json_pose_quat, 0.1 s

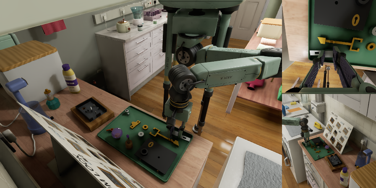R 623 27 29, 0 0 -100, -13 -99 0, 23. Base. Camera 1054 85 549, -72 -33 -61, -38 93 -6
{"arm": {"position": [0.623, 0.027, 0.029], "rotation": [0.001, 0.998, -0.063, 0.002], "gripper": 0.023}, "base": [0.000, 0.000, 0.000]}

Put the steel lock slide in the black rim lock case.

{"arm": {"position": [0.623, 0.026, 0.043], "rotation": [0.001, 0.998, -0.067, 0.002], "gripper": 0.015}}
